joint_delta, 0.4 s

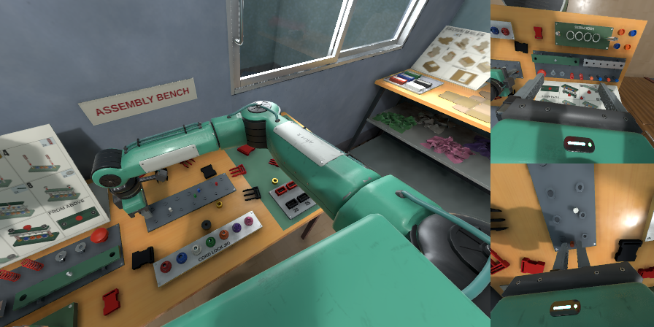R joints 82 1 -96 86 83 -84 -10, 515 130 34, 0 0 -100, -99 -11 0, 17. L joints 101 82 -74 127 -71 111 -132, 386 401 286, -1 0 -100, 0 100 0, 110. Torso joints 560. Base. Camera 127 -31 570, 61 -29 -74, -42 -91 0

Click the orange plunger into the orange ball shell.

R495499497495496504497500 B500500500
